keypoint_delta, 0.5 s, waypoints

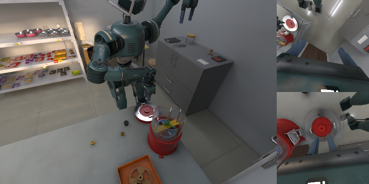R 71 611 634, 0 100 0, -40 0 92, 28. L 325 198 972, 0 100 0, 70 0 72, 110. Base. Camera 775, 1 66 75, 100 -1 0

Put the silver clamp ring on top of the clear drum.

R477587553501500502500499502 L500500500
